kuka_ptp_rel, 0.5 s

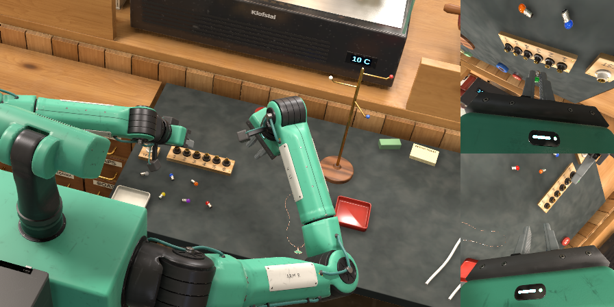R joints 50 43 -32 101 -111 97 -107, 642 -271 165, 26 31 -91, 51 76 40, 26. L joints 76 17 -91 89 -136 52 -100, 694 -80 69, 56 -40 -72, 21 91 -35, 10. Torso joints 600. Camera -686 -450 1524, 68 12 -72, 26 -96 8

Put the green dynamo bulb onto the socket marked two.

R: PTP_REL {A1 3.49, A2 -5.78, A3 -6.68, A4 -6.42, A5 -3.74, A6 -1.93, A7 -19.04}
L: PTP_REL {A1 -0.11, A2 1.14, A3 -5.25, A4 2.22, A5 -15.38, A6 -3.33, A7 -5.45}
L: GRIP(8.0)
